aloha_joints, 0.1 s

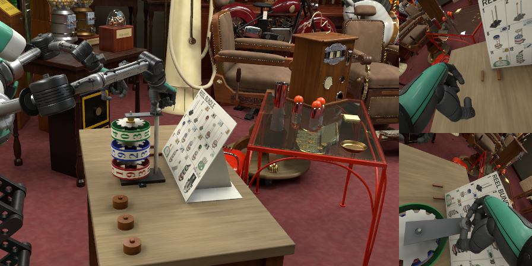R joints 127 37 -106 73 124 -62 -24, 616 -122 237, -1 0 -100, 57 82 0, 13, tips 17 26 105, 18 66 106, 6 43 73, -10 41 65, -21 39 58. L joints 123 50 -93 120 72 -90 98, 502 127 211, 8 -15 -99, -90 -43 0, 18, tips 17 -23 107, 17 -70 108, 6 -43 74, -10 -41 66, -21 -39 59. Torso joints 206. Base. Camera 308 -1595 736, 28 89 -35, 96 -28 5
[2.142, 0.869, -1.621, 2.100, 1.258, -1.573, 1.709, 0.19, 0.017, -0.023, 0.107, 0.017, -0.070, 0.108, 0.006, -0.043, 0.074, -0.010, -0.041, 0.066, -0.021, -0.039, 0.059, 2.208, 0.649, -1.856, 1.277, 2.172, -1.091, -0.415, 0.14, 0.017, 0.026, 0.105, 0.018, 0.066, 0.106, 0.006, 0.043, 0.073, -0.010, 0.041, 0.065, -0.021, 0.039, 0.058, 0.206, 0.000, 0.000, 0.000]

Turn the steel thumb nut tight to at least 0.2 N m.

[2.142, 0.870, -1.621, 2.100, 1.258, -1.573, 1.709, 0.20, 0.017, -0.023, 0.107, 0.017, -0.071, 0.108, 0.006, -0.043, 0.074, -0.010, -0.041, 0.066, -0.021, -0.039, 0.059, 2.208, 0.647, -1.856, 1.275, 2.173, -1.090, -0.415, 0.17, 0.017, 0.022, 0.107, 0.018, 0.062, 0.108, 0.006, 0.043, 0.074, -0.010, 0.040, 0.067, -0.021, 0.039, 0.059, 0.206, 0.000, 0.000, 0.000]
